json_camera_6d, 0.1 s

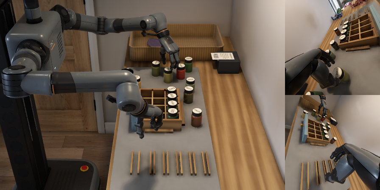R 19 123 1367, 2 84 54, 67 -41 61, 49, tips 17 14 124, 27 79 125, 6 79 125, -13 40 67. L 129 -152 1919, 3 84 54, -62 -41 67, 48, tips 17 -14 124, 26 -79 125, 6 -80 125, -13 -40 66. Camera 1034, -2 -84 -55
{"right": {"position": [0.019, 0.123, 1.367], "rotation": [-0.738, -0.350, 0.577, 0.674, -0.414, 0.612], "gripper": 0.049, "thumb": [0.017, 0.014, 0.124], "index": [0.027, 0.079, 0.125], "middle": [0.006, 0.079, 0.125], "ring": [-0.013, 0.040, 0.067]}, "left": {"position": [0.129, -0.152, 1.919], "rotation": [-0.785, 0.353, -0.508, -0.618, -0.410, 0.671], "gripper": 0.048, "thumb": [0.017, -0.014, 0.124], "index": [0.026, -0.079, 0.125], "middle": [0.006, -0.080, 0.125], "ring": [-0.013, -0.040, 0.066]}}

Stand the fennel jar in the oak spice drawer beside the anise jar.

{"right": {"position": [0.019, 0.123, 1.367], "rotation": [-0.738, -0.351, 0.577, 0.674, -0.414, 0.612], "gripper": 0.049, "thumb": [0.016, 0.014, 0.124], "index": [0.027, 0.080, 0.125], "middle": [0.006, 0.079, 0.125], "ring": [-0.013, 0.040, 0.066]}, "left": {"position": [0.129, -0.146, 1.923], "rotation": [-0.785, 0.353, -0.508, -0.618, -0.410, 0.670], "gripper": 0.051, "thumb": [0.017, -0.012, 0.124], "index": [0.026, -0.081, 0.125], "middle": [0.006, -0.082, 0.125], "ring": [-0.013, -0.040, 0.066]}}
